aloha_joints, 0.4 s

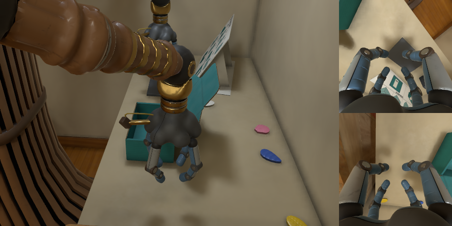R joints 67 95 -119 127 75 -64 8, 498 -337 148, 0 0 -100, 58 81 0, 58, tips 0 -38 179, 39 0 179, 0 39 179, -39 0 179. L joints 73 88 -118 139 67 -73 67, 423 304 155, 0 0 -100, -100 5 0, 59, tips 0 39 179, 39 0 179, 0 -39 179, -39 0 179. Torso joints 410. Base. Camera 505 -939 689, -2 85 -53, 100 5 3
[1.270, 1.541, -2.064, 2.418, 1.163, -1.274, 1.168, 0.30, 0.000, 0.039, 0.179, 0.039, 0.000, 0.179, 0.000, -0.039, 0.179, -0.039, 0.000, 0.179, 1.174, 1.653, -2.085, 2.215, 1.309, -1.117, 0.135, 0.30, 0.000, -0.038, 0.179, 0.039, 0.000, 0.179, 0.000, 0.039, 0.179, -0.039, 0.000, 0.179, 0.410, 0.000, 0.000, 0.000]

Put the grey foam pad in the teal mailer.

[1.270, 1.541, -2.065, 2.417, 1.163, -1.274, 1.168, 0.85, 0.000, 0.099, 0.182, 0.129, 0.000, 0.170, 0.000, -0.103, 0.181, -0.140, 0.000, 0.163, 1.174, 1.653, -2.085, 2.215, 1.309, -1.117, 0.135, 0.29, 0.000, -0.038, 0.179, 0.039, 0.000, 0.178, 0.000, 0.039, 0.179, -0.038, 0.000, 0.179, 0.410, 0.000, 0.000, 0.000]
